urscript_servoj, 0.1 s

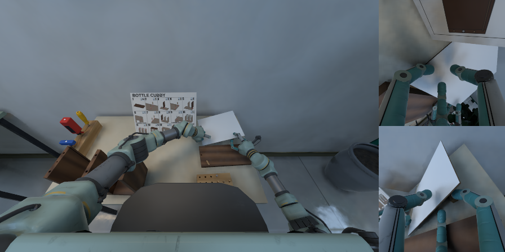R joints 5 28 -13 81 -117 15 -58, 588 -303 54, 91 26 -33, -23 -33 -92, 44, tips 0 -30 147, 26 15 147, -26 15 146. L joints 55 3 -83 51 -125 37 42, 617 -104 33, 37 -53 -76, 93 18 32, 35, tips 0 26 147, 21 -12 146, -23 -13 147. Torso joints 436. Base. Head 0 49. Camera 104 -2 729, 66 0 -75, 0 -100 0
servoj([0.0932, 0.4895, -0.2261, 1.4187, -2.0429, 0.2675, -1.0199]) # right
rq_move(177) # right
set_thumb([0.000, -0.030, 0.147]) # right
set_index([0.026, 0.015, 0.147]) # right
set_middle([-0.026, 0.015, 0.146]) # right
servoj([0.9653, 0.0575, -1.4563, 0.8972, -2.1753, 0.6465, 0.7404]) # left
rq_move(192) # left
set_thumb([0.000, 0.026, 0.147]) # left
set_index([0.021, -0.012, 0.146]) # left
set_middle([-0.023, -0.013, 0.147]) # left
set_torso([0.436])
set_base([0.000, 0.000, 0.0000])
set_head([0.0014, 0.8515])

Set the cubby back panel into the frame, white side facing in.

servoj([0.1172, 0.4896, -0.2465, 1.3885, -2.0169, 0.2554, -1.0341]) # right
set_thumb([0.000, -0.031, 0.146]) # right
set_index([0.026, 0.015, 0.146]) # right
servoj([0.9632, 0.0571, -1.4571, 0.8945, -2.1753, 0.6454, 0.7393]) # left
rq_move(181) # left
set_thumb([0.000, 0.027, 0.147]) # left
set_index([0.029, -0.017, 0.149]) # left
set_middle([-0.022, -0.013, 0.147]) # left
set_base([0.000, 0.000, 0.0002])
